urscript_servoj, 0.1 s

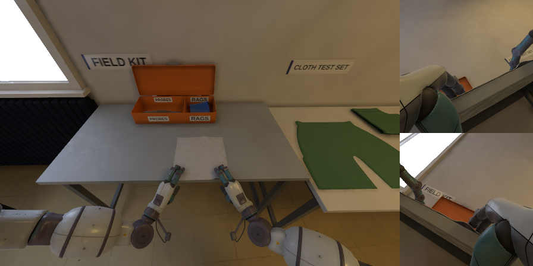R joints 26 52 -60 115 -98 -42 129, 533 -101 787, 79 38 -49, 43 23 87, 90, tips 21 3 153, 30 113 154, 6 113 155. L joints 68 53 -112 114 -83 -72 130, 532 104 784, 80 -37 -47, -43 19 -88, 93, tips 21 -3 153, 30 -116 155, 6 -115 154. Torso joints 482. Base. Head 0 45. Camera 196 0 1447, 71 0 -71, 0 -100 0
servoj([0.4605, 0.9131, -1.0427, 2.0058, -1.7103, -0.7392, 2.2568]) # right
rq_move(63) # right
set_thumb([0.021, 0.003, 0.153]) # right
set_index([0.030, 0.113, 0.154]) # right
set_middle([0.006, 0.113, 0.155]) # right
servoj([1.1812, 0.9286, -1.9634, 1.9889, -1.4415, -1.2615, 2.2711]) # left
rq_move(57) # left
set_thumb([0.021, -0.003, 0.153]) # left
set_index([0.030, -0.116, 0.155]) # left
set_middle([0.006, -0.115, 0.154]) # left
set_torso([0.482])
set_base([0.000, 0.000, 0.0000])
set_head([0.0012, 0.7863])

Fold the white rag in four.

servoj([0.4576, 0.9130, -1.0443, 2.0049, -1.7144, -0.7419, 2.2582]) # right
rq_move(64) # right
servoj([1.1804, 0.9293, -1.9639, 1.9906, -1.4365, -1.2579, 2.2679]) # left
rq_move(63) # left
set_index([0.031, -0.112, 0.155]) # left
set_middle([0.006, -0.112, 0.154]) # left
set_base([0.000, 0.000, -0.0001])
